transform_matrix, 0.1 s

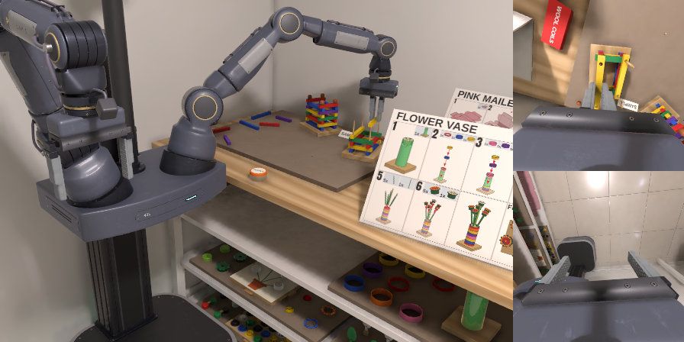R 428 -317 1089, 0 0 -100, 0 -100 0, 110. L 336 694 969, 0 1 -100, -96 -27 0, 11. Base. Camera 1147 -650 1426, -65 65 -39, 70 71 0
right matrix: 1.000 0.000 -0.002 0.428 0.000 -1.000 -0.001 -0.317 -0.002 0.001 -1.000 1.089; gripper: 0.110
left matrix: 0.269 -0.963 0.001 0.336 -0.963 -0.269 0.005 0.694 -0.005 -0.003 -1.000 0.969; gripper: 0.011
base: 0.000 0.000 0.000

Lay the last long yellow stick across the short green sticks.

right matrix: 1.000 0.000 -0.001 0.428 0.000 -1.000 0.000 -0.317 -0.001 0.000 -1.000 1.089
left matrix: 0.269 -0.963 0.001 0.336 -0.963 -0.269 0.004 0.694 -0.004 -0.003 -1.000 0.949; gripper: 0.009
